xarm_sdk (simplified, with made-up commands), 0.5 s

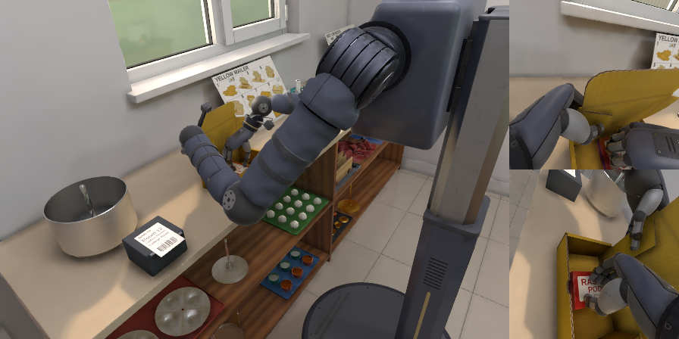R 552 27 839, 1 1 -100, 50 86 1, 28, tips 16 27 123, 21 69 125, 4 72 125, -12 74 122, -27 75 110. L 629 94 923, 6 -72 -69, -100 -6 -2, 5, tips 14 -29 124, 21 -49 125, 5 -50 125, -12 -66 121, -28 -51 109. Base. Camera -154 756 1433, 56 -64 -52, -78 -62 -8
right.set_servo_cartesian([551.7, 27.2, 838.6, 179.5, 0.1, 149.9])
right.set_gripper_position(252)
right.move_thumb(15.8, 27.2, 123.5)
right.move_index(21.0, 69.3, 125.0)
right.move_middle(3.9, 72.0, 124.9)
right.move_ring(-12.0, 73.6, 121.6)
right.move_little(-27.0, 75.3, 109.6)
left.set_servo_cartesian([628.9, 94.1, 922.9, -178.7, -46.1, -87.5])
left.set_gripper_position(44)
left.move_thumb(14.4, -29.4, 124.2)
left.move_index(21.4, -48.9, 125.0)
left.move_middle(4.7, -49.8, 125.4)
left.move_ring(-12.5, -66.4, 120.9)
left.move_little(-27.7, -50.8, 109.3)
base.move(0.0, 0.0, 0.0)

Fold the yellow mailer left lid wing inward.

right.set_servo_cartesian([528.9, 6.3, 892.6, 179.9, -0.5, 152.5])
right.set_gripper_position(384)
right.move_thumb(15.3, 17.3, 124.2)
right.move_index(21.0, 75.1, 125.1)
right.move_middle(3.9, 75.5, 124.9)
right.move_ring(-12.0, 76.0, 121.7)
right.move_little(-27.6, 77.8, 109.6)
left.set_servo_cartesian([626.0, 110.7, 931.4, -178.8, -46.1, -87.3])
left.set_gripper_position(118)
left.move_thumb(14.3, -24.7, 124.2)
left.move_index(21.3, -55.3, 125.8)
left.move_middle(4.6, -55.2, 125.5)
left.move_ring(-12.5, -71.4, 120.9)
left.move_little(-28.0, -56.4, 109.2)
